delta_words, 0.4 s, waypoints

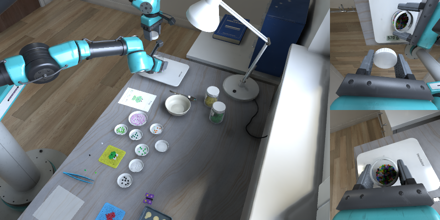R -18 811 974, 46 56 69, 84 -1 -55, 58. L -51 699 1045, 1 100 0, -61 1 -79, 52. Camera 1615, 1 77 64, 100 -1 0

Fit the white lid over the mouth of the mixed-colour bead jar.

R left 1 down 2 near 1 tipaway 0 open 36 L right 0 close 9
